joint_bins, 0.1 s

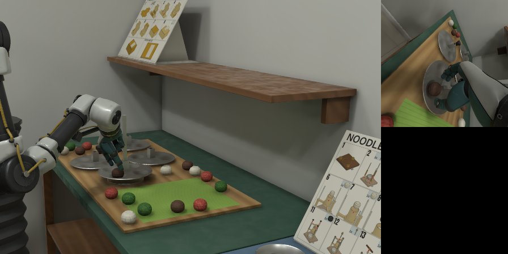R joints -3 13 126 34 -82 -60, 415 -210 82, 35 -16 -92, 43 91 0, 53, tips 15 13 125, 24 80 126, 7 81 126, -10 41 65, -22 40 59. Torso joints 388. Base. Camera -646 -1321 540, 77 60 -22, 61 -79 1

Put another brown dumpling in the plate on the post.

128 147 128 145 130 136 140 128 128 128 128 128 128 128 128 128 128 128 128 128 128 128 128 128 128 128
